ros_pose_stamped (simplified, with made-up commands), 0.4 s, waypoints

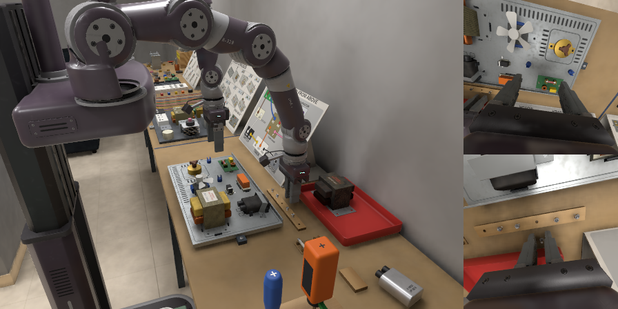R 512 -104 5, 0 -1 -100, 0 100 -1, 19. L 336 107 123, 0 0 -100, 0 100 0, 75. Base. Camera 92 -836 568, 27 85 -45, 95 -32 -3
right_pose: {position: {x: 0.5120, y: -0.1036, z: 0.0050}, orientation: {x: -0.002, y: 1.000, z: -0.003, w: 0.002}}
right_gripper: {position: 0.0192}
left_pose: {position: {x: 0.3364, y: 0.1073, z: 0.1230}, orientation: {x: 0.001, y: -1.000, z: 0.002, w: 0.001}}
left_gripper: {position: 0.0750}
base: {forward: 0.0000, left: 0.0000, turn_left: 0.000}

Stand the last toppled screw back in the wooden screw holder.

right_pose: {position: {x: 0.5114, y: -0.1033, z: 0.0019}, orientation: {x: -0.002, y: 1.000, z: -0.002, w: 0.004}}
left_pose: {position: {x: 0.3362, y: 0.1072, z: 0.1230}, orientation: {x: 0.001, y: -1.000, z: 0.002, w: 0.001}}
